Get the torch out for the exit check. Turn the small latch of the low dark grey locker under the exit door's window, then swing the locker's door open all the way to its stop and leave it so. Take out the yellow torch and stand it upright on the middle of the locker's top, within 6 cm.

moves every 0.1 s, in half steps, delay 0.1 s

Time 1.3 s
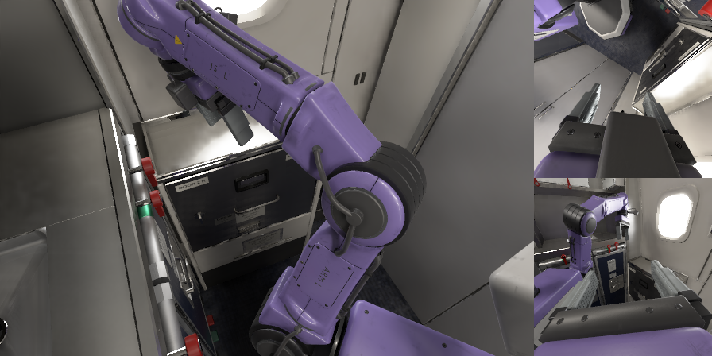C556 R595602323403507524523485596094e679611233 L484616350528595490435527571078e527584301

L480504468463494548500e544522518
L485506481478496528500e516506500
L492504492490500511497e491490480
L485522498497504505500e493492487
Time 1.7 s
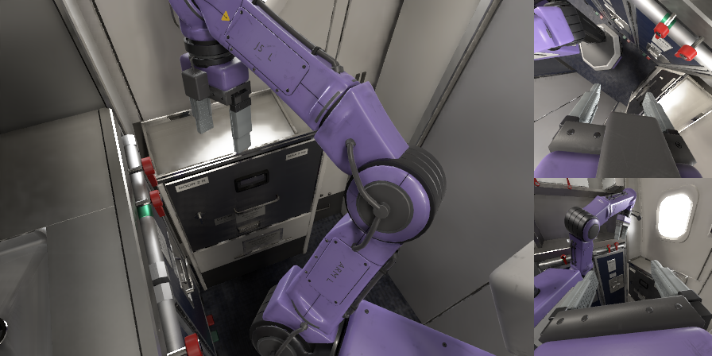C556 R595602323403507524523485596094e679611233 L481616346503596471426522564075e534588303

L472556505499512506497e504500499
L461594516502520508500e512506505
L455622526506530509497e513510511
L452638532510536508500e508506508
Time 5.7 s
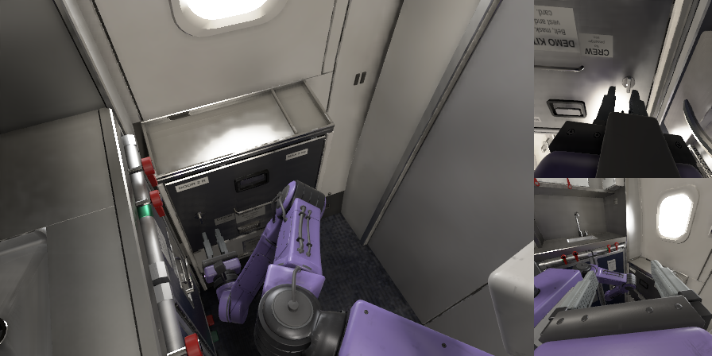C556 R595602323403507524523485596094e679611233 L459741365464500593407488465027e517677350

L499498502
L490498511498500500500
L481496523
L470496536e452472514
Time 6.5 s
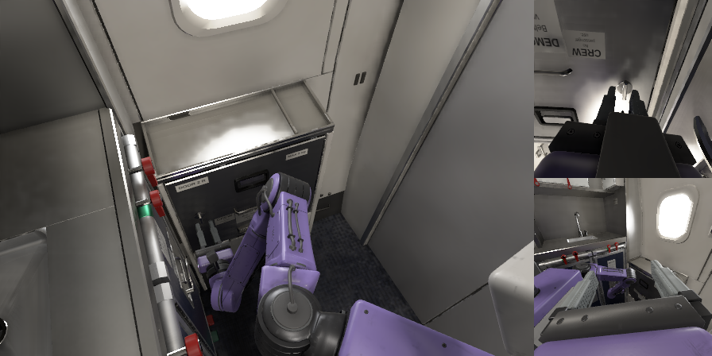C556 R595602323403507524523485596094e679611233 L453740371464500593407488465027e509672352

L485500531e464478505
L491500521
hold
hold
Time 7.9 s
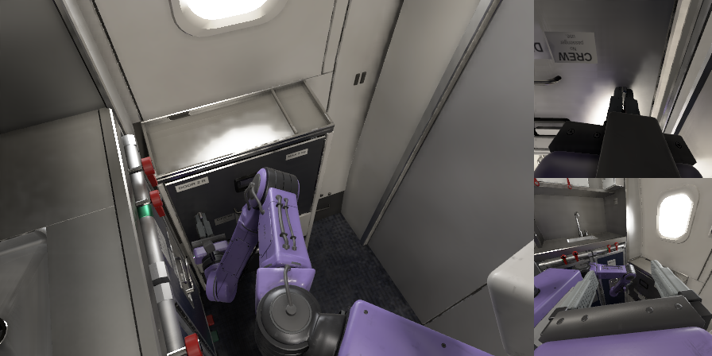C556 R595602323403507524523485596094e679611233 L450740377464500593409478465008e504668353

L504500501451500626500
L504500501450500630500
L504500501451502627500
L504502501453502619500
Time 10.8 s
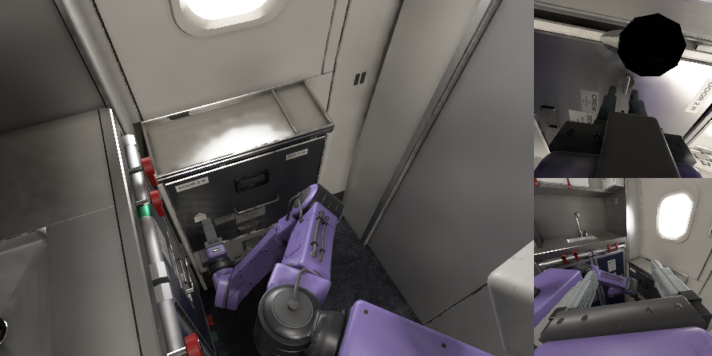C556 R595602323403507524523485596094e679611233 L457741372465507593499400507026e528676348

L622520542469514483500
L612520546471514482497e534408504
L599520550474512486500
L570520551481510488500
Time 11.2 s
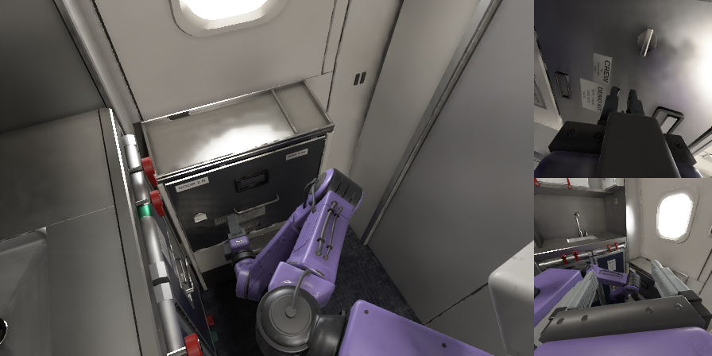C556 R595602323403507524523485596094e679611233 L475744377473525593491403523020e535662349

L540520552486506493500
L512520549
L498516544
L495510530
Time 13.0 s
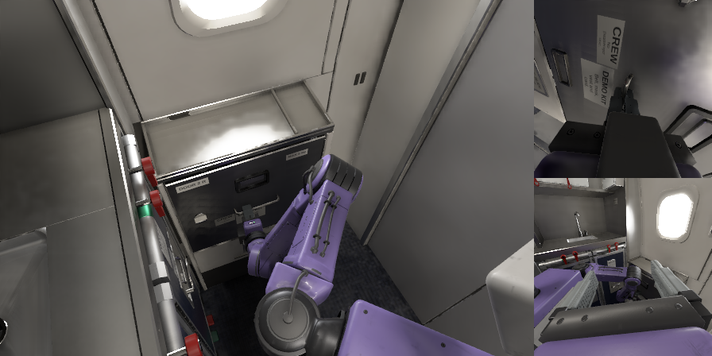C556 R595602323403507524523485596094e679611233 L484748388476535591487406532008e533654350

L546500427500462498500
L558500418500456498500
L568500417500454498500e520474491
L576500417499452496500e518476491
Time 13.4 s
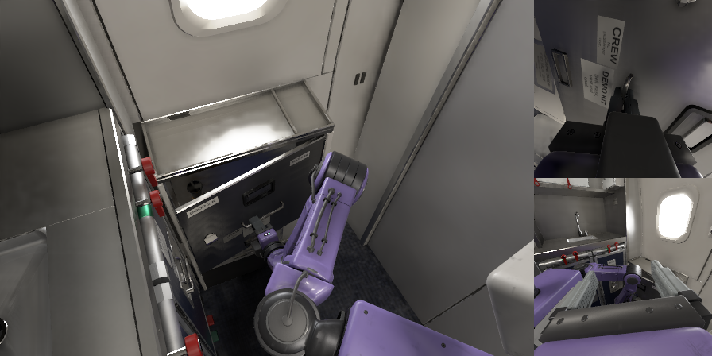C556 R595602323403507524523485596094e679611233 L491748376456535583480406529008e535650350

L584500424499452496500e517484492
L589500428499452494500e515488492
L593500436499450494500e515494492
L599500443498452492500
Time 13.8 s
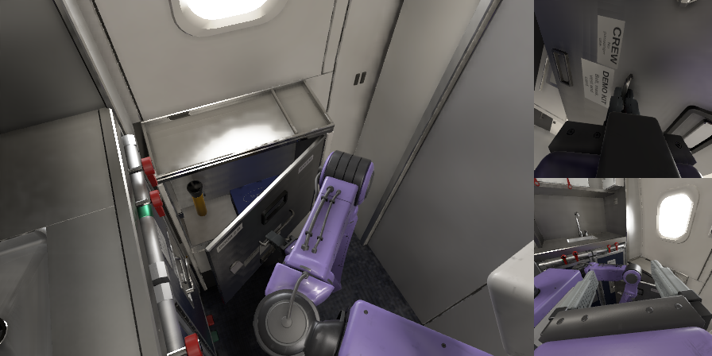C556 R595602323403507524523485596094e679611233 L503748364436536567472407523008e537647348

L603500450498452492500
L607500457498452492500
L609500467498452490500
L611500473500452490500
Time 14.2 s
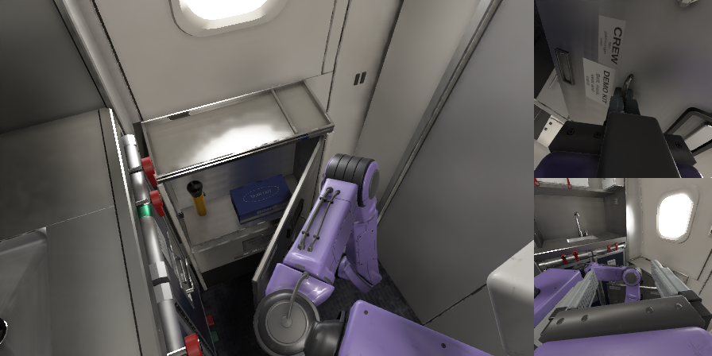C556 R595602323403507524523485596094e679611233 L519748356421539547464408515008e539647347

L613500482499452488500
L613500491499452488500
L609500498501454487500
L600500504501458489500
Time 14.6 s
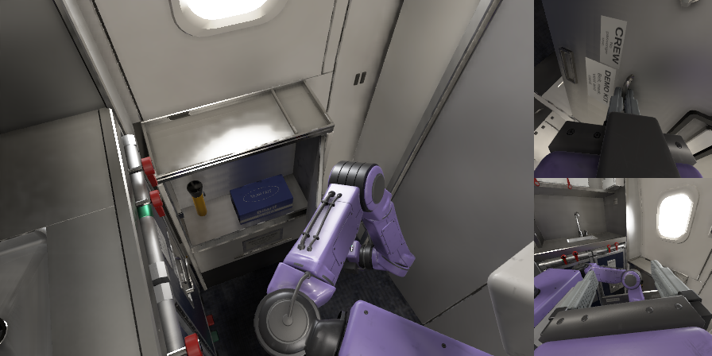C556 R595602323403507524523485596094e679611233 L536748352413544523456410505008e542650346

L582500508502466491500
L566500510502474493500
L541500508
L522500505501494498500
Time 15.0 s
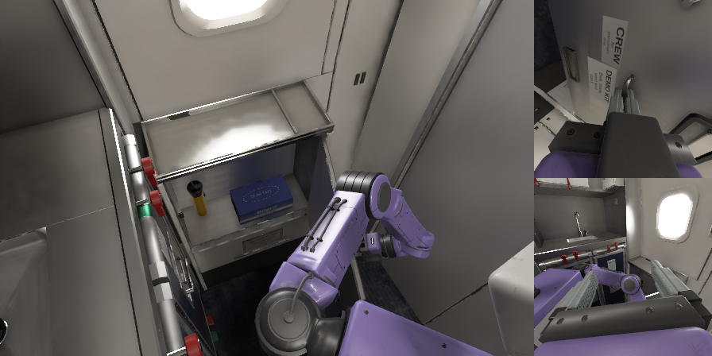C556 R595602323403507524523485596094e679611233 L549748353412548505452412495008e546655344

hold
hold
hold
L505500503500500500500
L507500504
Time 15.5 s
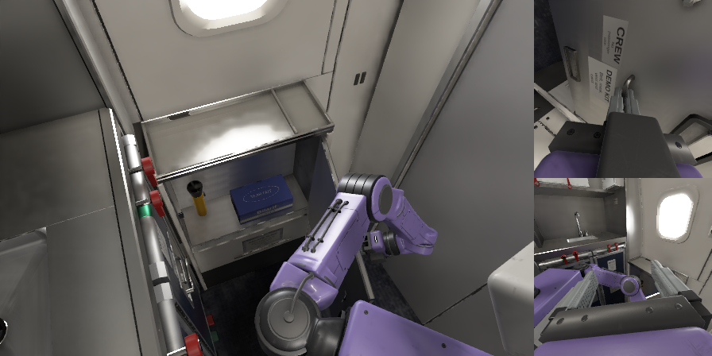C556 R595602323403507524523485596094e679611233 L550748353413548504451413493008e547656343

L512500505500496500500
L514500505500496500500
L514500505500496500500
L514500505500496500500
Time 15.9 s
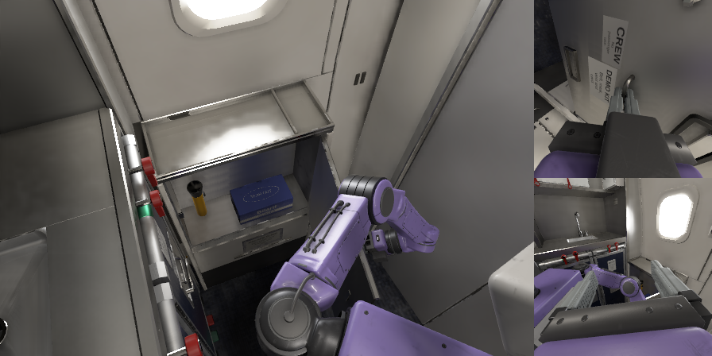C556 R595602323403507524523485596094e679611233 L552748354412548501452413492008e548657342

L514498507500496500500
L516498506500496500500
L500500500500500500500
L500500500500498500500
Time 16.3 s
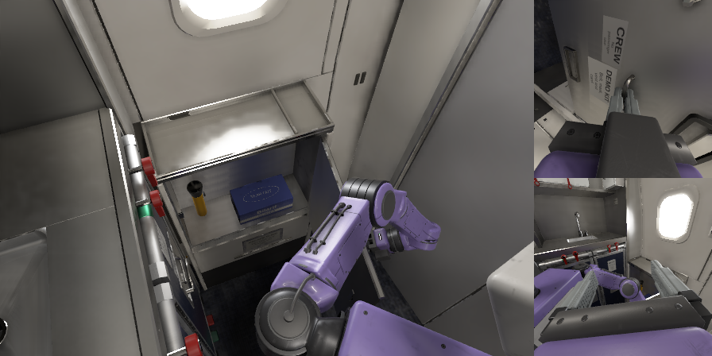C556 R595602323403507524523485596094e679611233 L553748354412548499452413491008e549658342

hold
hold
hold
hold
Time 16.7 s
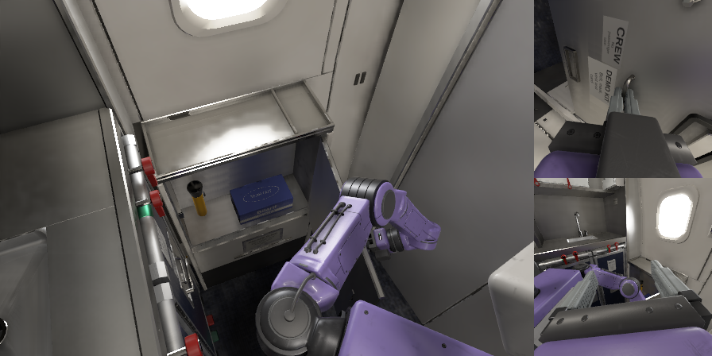C556 R595602323403507524523485596094e679611233 L553748354412548499452413491008e548658342

L500500500500498500510
L500500500500498500508
hold
hold
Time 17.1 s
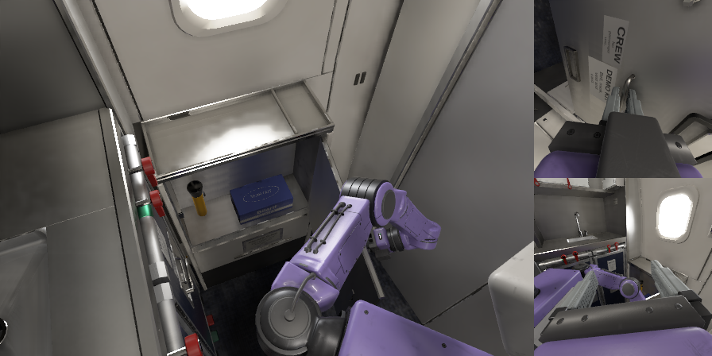C556 R595602323403507524523485596094e679611233 L553748354412548498452413491016e548658342

hold
L506496501
L516490500
L531482501
L546474501
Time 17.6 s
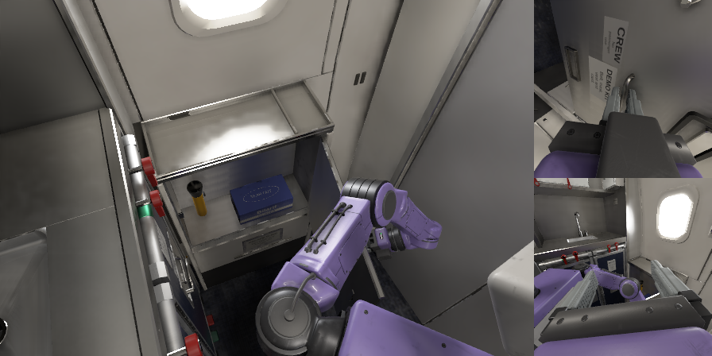C556 R595602323403507524523485596094e679611233 L555748354412548498453413490016e549658341

L545462505504506499500
L532448511507514496504
L518424522509526496500
L508400533510538491506
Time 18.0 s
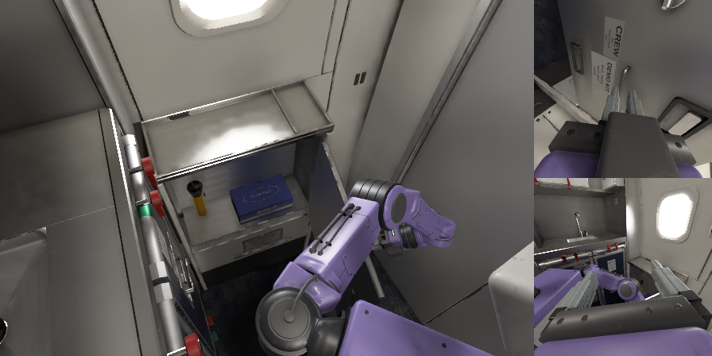C556 R595602323403507524523485596094e679611233 L561742355413549503451413490020e552656339

L507374544508546490500
L504356549505550488500
L500346551501550489500
L496340552499550488505
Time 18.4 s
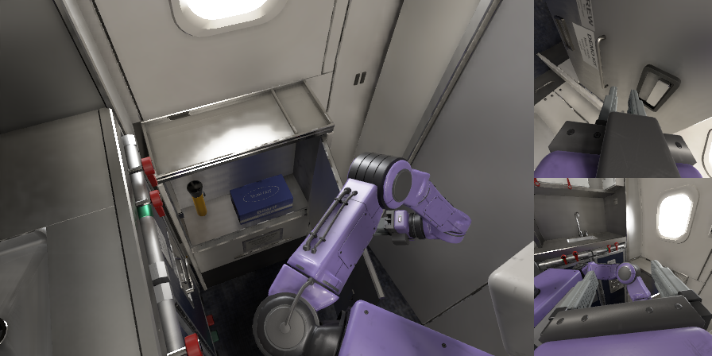C556 R595602323403507524523485596094e679611233 L562722362419553525445417500023e549636340

L488338552498548490500
L478338551499548494503
L458344545502544500500
L435352545507542504503
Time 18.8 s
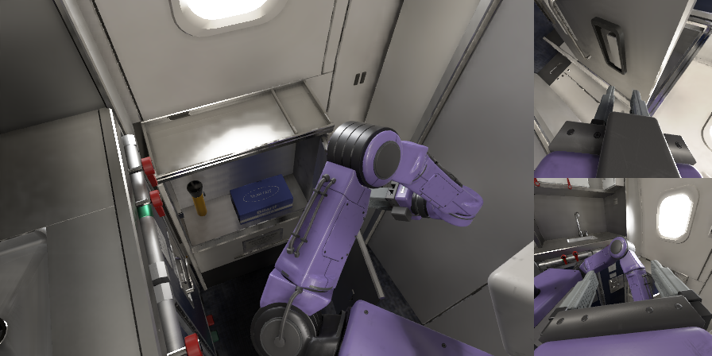C556 R595602323403507524523485596094e679611233 L560697370432558545442420516031e536613336

L403374541511534510500
L373402538514526513503
L349444529515516517500
L335482522513510519503e406464463
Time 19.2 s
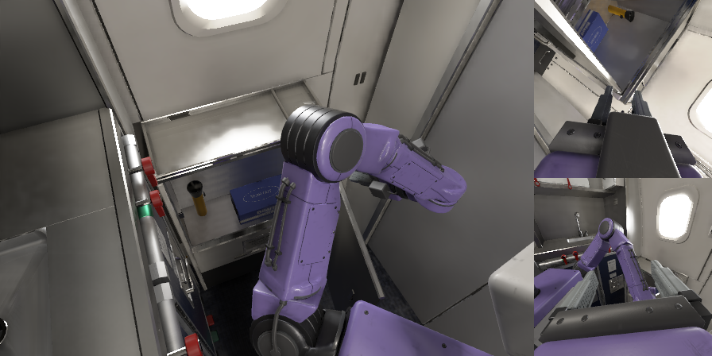C556 R595602323403507524523485596094e679611233 L548679376439553559449417522037e517597328

L330520513507506521500
L333546506501504522500
L339568501493504522500
L347584499487506524505
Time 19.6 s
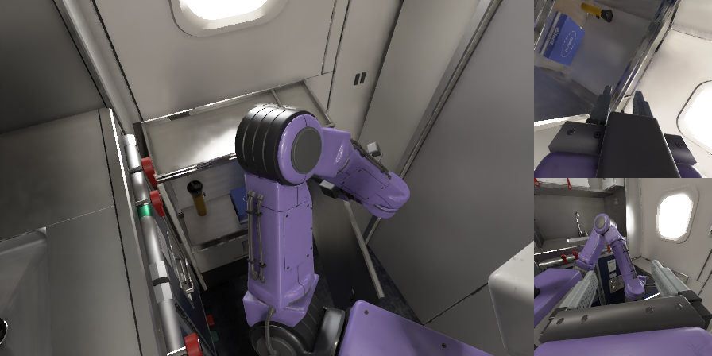C556 R595602323403507524523485596094e679611233 L519679379437543565460411520040e503592324

L354600499480510526500
L362610499472514528503
L371616505462522530500
L379618511455526534503
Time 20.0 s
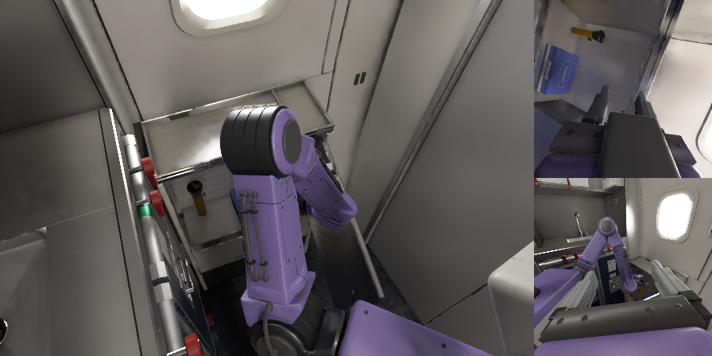C556 R595602323403507524523485596094e679611233 L496694379435541564474409532048e497596328

L388616522449534537500
L394614530448538540503
L402610539445544544500
L405606542444548547503
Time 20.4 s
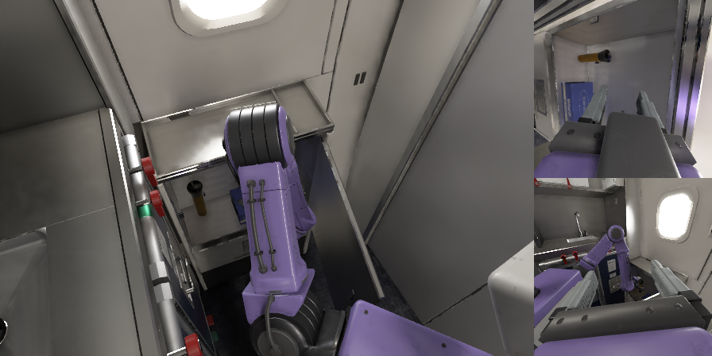C556 R595602323403507524523485596094e679611233 L481710382438545564495416555054e496604336

L411598547445552551500
L415592548445552551500
L420586551445554553500
L426580549446556555505
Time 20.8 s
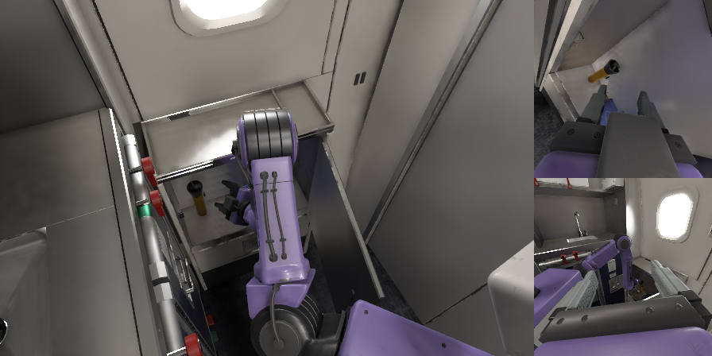C556 R595602323403507524523485596094e679611233 L465728390443550566536444574057e499616345

L430574548449556554500
L435568545451554551500
L444558541458548545500
L457546533464542540500
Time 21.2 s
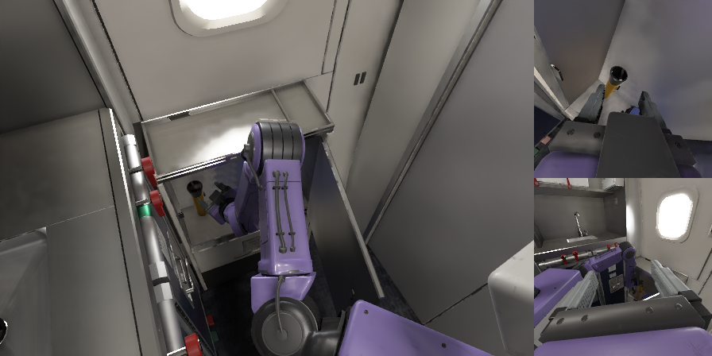C556 R595602323403507524523485596094e679611233 L454740397448553567569479569062e503628351

L470530522476530527500
L484516512487516515500
hold
hold
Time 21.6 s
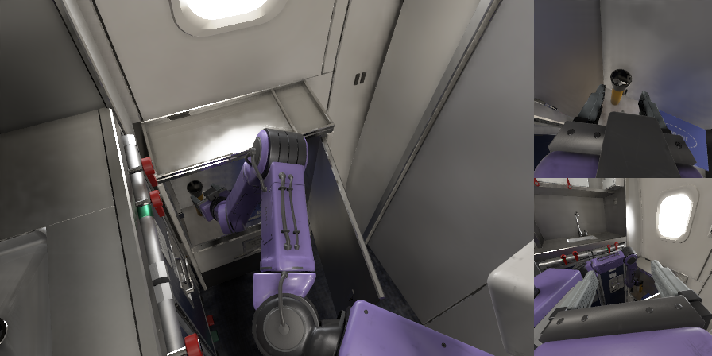C556 R595602323403507524523485596094e679611233 L450745401451554568581499558062e505636353

L500500500500500500500
hold
L499502502
L492510510500504500500
L482518519500508500500
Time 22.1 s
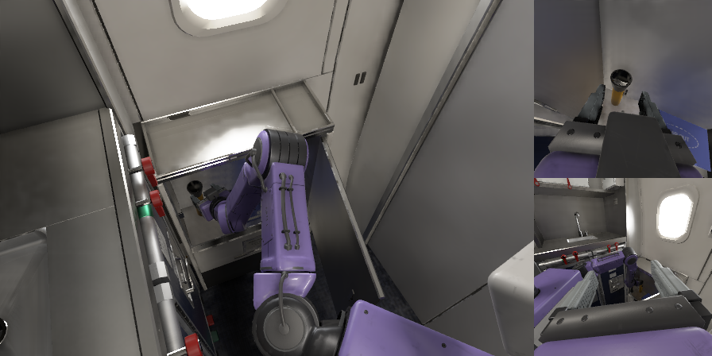C556 R595602323403507524523485596094e679611233 L450745401451554568581500558062e505637353

L470532530500514500500
L462538536500516500500
L461542541500516500500
L463538542500512500500
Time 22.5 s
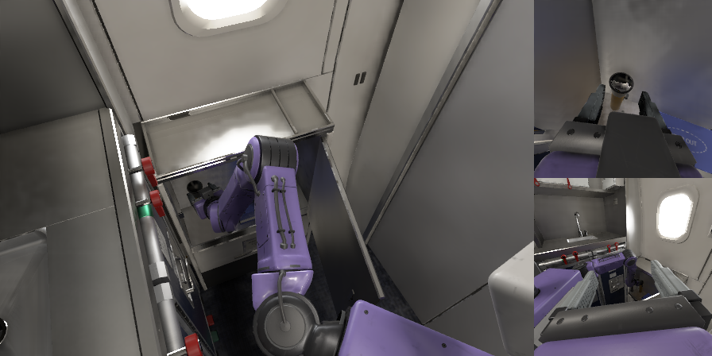C556 R595602323403507524523485596094e679611233 L445750406456554571585500553062e500642354

L467534541500508500500
L472530538
L479526532
L485520524
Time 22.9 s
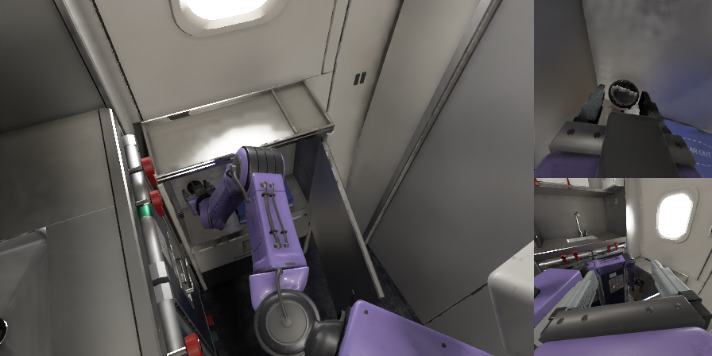C556 R595602323403507524523485596094e679611233 L440755411459554573587500549062e494649354

L492510516
hold
L499500502
hold
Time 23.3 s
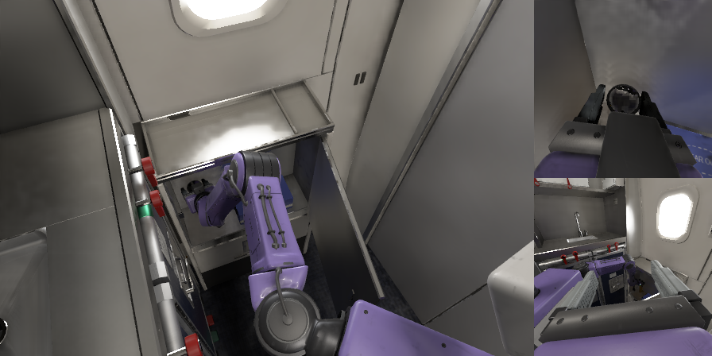C556 R595602323403507524523485596094e679611233 L439758415459554573587500549062e493653354

hold
L500500500500502500460
L500500500500502500460
L500500498500500500490
L500504500498500500490
